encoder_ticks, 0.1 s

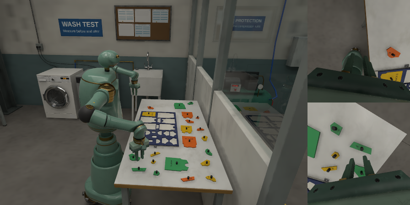R joints 86 109 -104 115 106 -80 -86, 248 -538 70, 0 1 -100, -90 -43 0, 26. L joints 83 101 -89 128 112 -95 -67, 290 446 125, 0 1 -100, 82 -57 -1, 26. Torso joints 363. Base. Camera 175 -1469 827, 15 91 -39, 99 -16 1
3022,3287,869,3362,3255,1138,1075,26,2988,3192,1031,3509,3325,970,1281,26,363,0,0,2048

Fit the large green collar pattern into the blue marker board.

3014,3287,831,3324,3226,1199,1034,26,2988,3191,1030,3508,3324,970,1281,26,363,0,0,2048
